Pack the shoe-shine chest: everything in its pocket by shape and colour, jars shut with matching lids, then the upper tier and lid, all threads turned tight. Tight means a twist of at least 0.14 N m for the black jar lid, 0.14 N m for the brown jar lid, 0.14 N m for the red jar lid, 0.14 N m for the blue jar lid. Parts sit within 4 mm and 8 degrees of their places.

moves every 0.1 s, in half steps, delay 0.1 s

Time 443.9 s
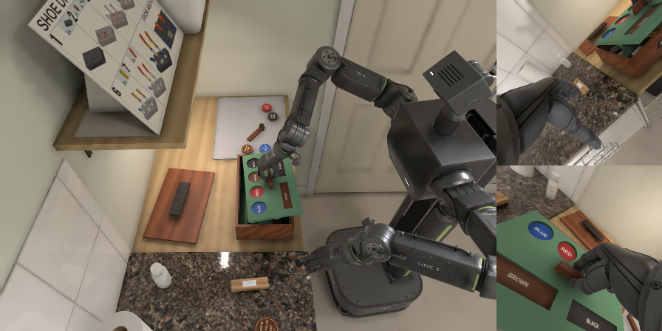C551 R511732428511599490401511496007t512529604i521548606m506549605r491536547l481536543e560669502 L547724348500600500599500489081t513510603i518411604m503410605r489410602l476412586e636664312

R488524503
R480518503
R476512504
R476506504499500502500
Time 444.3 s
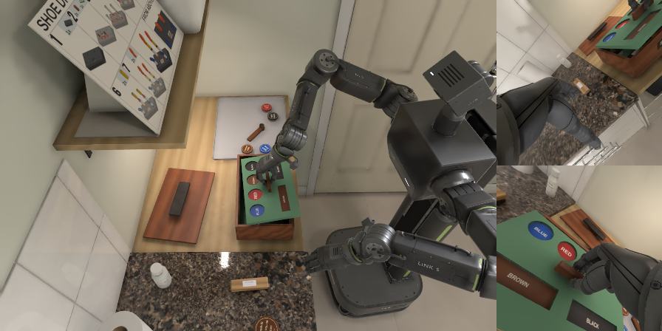C551 R509736428511599490401511496007t512529604i521548606m506549605r491536547l481536543e558671502 L547724348500600500599500489081t513510603i518411604m503410605r489410602l476412586e636664312

R481502505
R489504505498502509500e499500496
R498506507499502513500e499498498
R504510509501500518500
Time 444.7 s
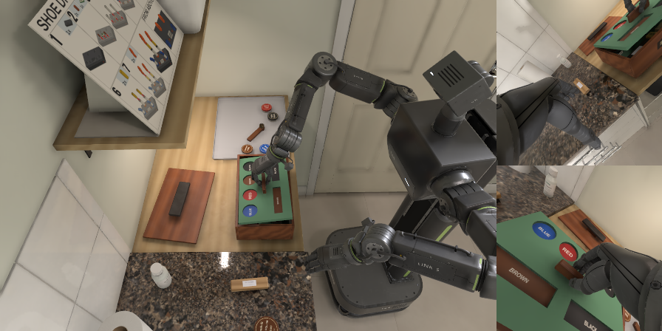C551 R506738428510599489401509496007t513528604i521548606m506548605r491536547l481536543e558673501 L547724348500600500599500489081t513510603i518411604m503410605r489410602l476412586e636664312

R509510510501500518500
R507510513500502515500
R505510513501504510500
R504512509506506507500
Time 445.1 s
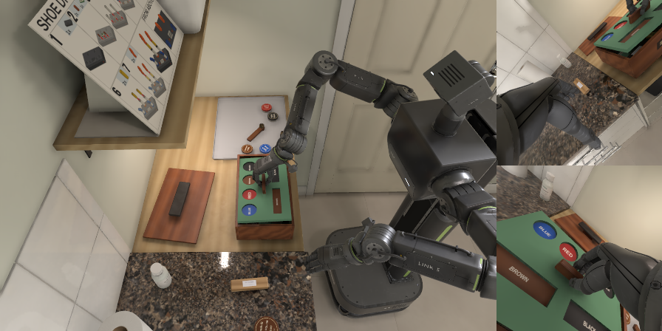C551 R506740430500599490400499497007t513528604i521548606m506548605r491536547l481536543e558672502 L547724348500600500599500489081t513510603i518411604m503410605r489410602l476412586e636664312

R505514503509506504500
R504522499511506501500e492502469
R503530497510508499500e491506465
R504534499508508500500e490512468
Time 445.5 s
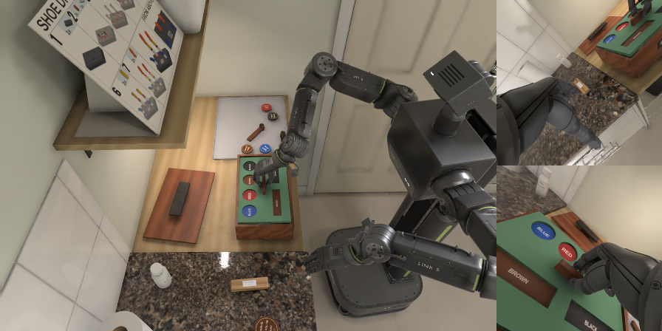C551 R506743430497600494400497500007t513528604i521548606m506548605r491536547l481536543e557673500 L547724348500600500599500489081t513510603i518411604m503410605r489410602l476412586e636664312

R504536499504508499500e491516473
R504528501502506499500
R504522501
hold
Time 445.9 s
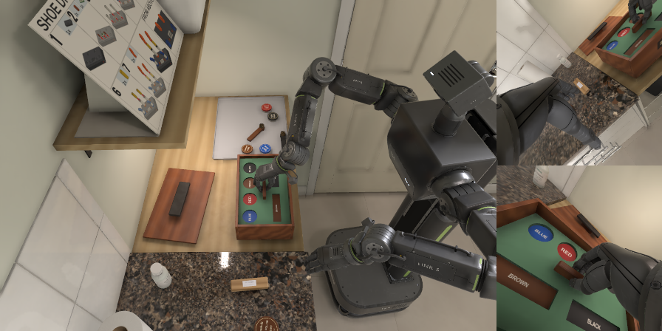C551 R506749430497600497400497504007t513528604i521548606m506548605r491536547l481536543e556675496 L547724348500600500599500489081t513510603i518411604m503410605r489410602l476412586e636664312

R502504501
hold
hold
hold
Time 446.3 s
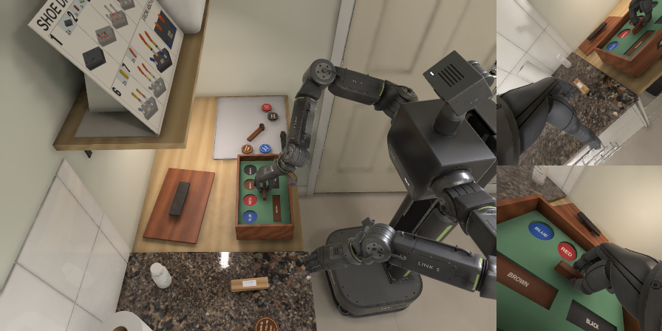C551 R507750430497600498400497505007t513528604i521548606m506548605r491536547l481536543e556675495 L547724348500600500599500489081t513510603i518411604m503410605r489410602l476412586e636664312

Rt501509497i498496498m499496498
R503498503t500501500i500500501m500500501
Rt500499500i500501500m500501500
Rt500498500i500501500m500502500
Rt500498500i500502499m500502499
R503494503t500501500i500499500m500499500
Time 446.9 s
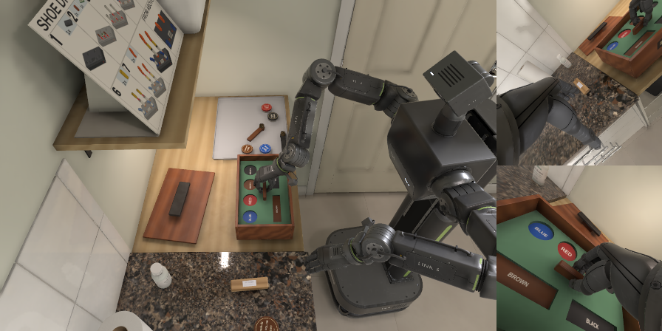C551 R507750430497600498400497505011t513527605i521549606m506550605r491536547l481536543e556675495 L547724348500600500599500489081t513510603i518411604m503410605r489410602l476412586e636664312

R503474510500502500500t500496500i500505500m500504500
R500454525500504500500t500491500i500512499m500510500r500500503l500500502
R496448565500514500500i499511499l501498504
R493456609500522500500t500495500r500498506l501498505e526476576
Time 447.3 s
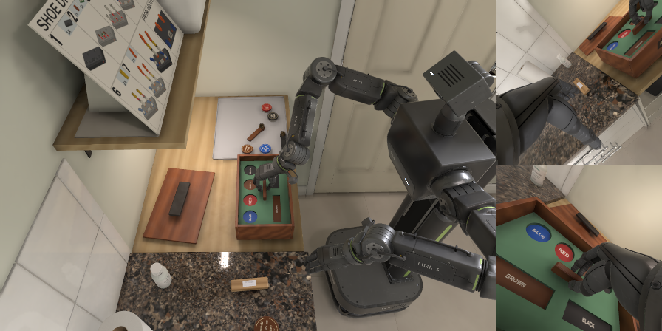C551 R507747431497600498400497506018t512523605i521554606m506554605r491536547l481536543e556674497 L547724348500600500599500489081t513510603i518411604m503410605r489410602l476412586e636664312

R490470645501528498500r500499503l500499503e533484595
R488484660501532498500r500500503e539492602
R489492656501532498500r500500502l500500501e539500593
R491498641501528498500e538506581
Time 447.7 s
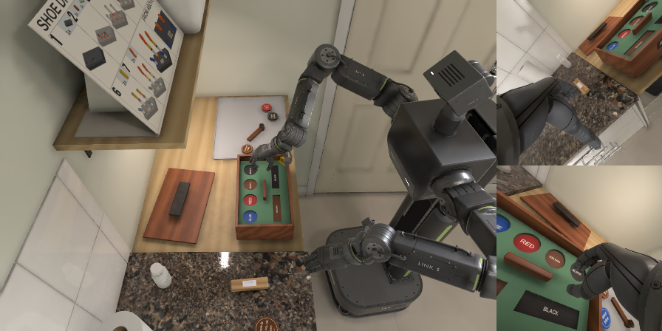C551 R505741451497600498402498520030t512518605i520561605m506561605r491535552l481534548e562670511 L547724348500600500599500489081t513510603i518411604m503410605r489410602l476412586e636664312

R493502616501524498500e531508564
R495508599501520498500r500500501l500500501e526512551
R493520607501522498500e527524555
R489534627502526499500r500499501e529546565
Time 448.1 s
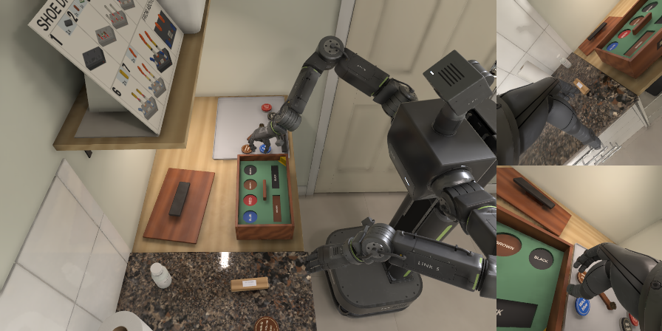C551 R503741472498600499406499534030t512518605i520561605m506561605r491535554l482534549e568672524 L547724348500600500599500489081t513510603i518411604m503410605r489410602l476412586e636664312

R489548648502530499500
R489554656502532499500e536566569
R489558658501532498500
R490560651501530498500
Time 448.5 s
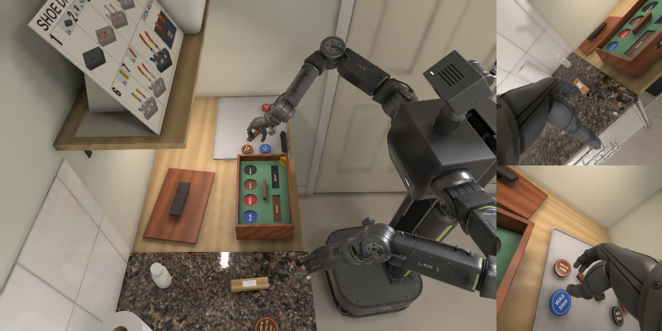C551 R501748495499600499413500548030t512518605i520561605m506561605r491534555l481534549e574680535 L547724348500600500599500489081t513510603i518411604m503410605r489410602l476412586e636664312

R492558622502524499500e523552533
R495554586502518501500e514546521
R498538548502510501500e504532509
Re498514501
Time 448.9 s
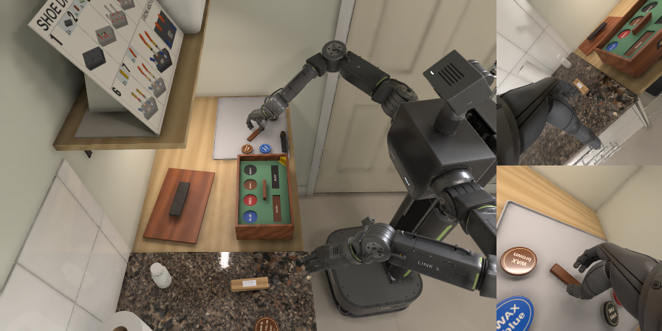C551 R500758516500600500421500561030t512518605i520561605m506561605r491534555l481534549e578689542 L547724348500600500599500489081t513510603i518411604m503410605r489410602l476412586e636664312

hold
hold
hold
hold
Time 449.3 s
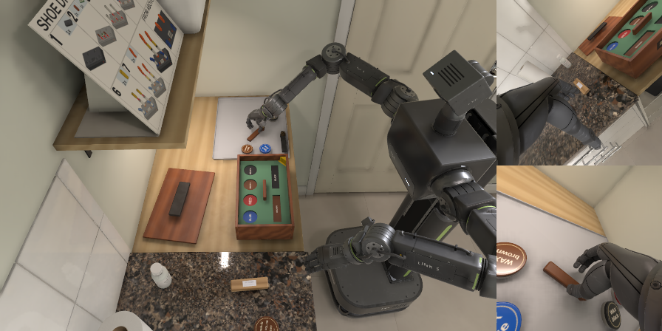C551 R499761519500600500422500563030t512518605i520561605m506561605r491534555l481534549e579690543 L547724348500600500599500489081t513510603i518411604m503410605r489410602l476412586e636664312

hold
R501500498
R503498495
hold
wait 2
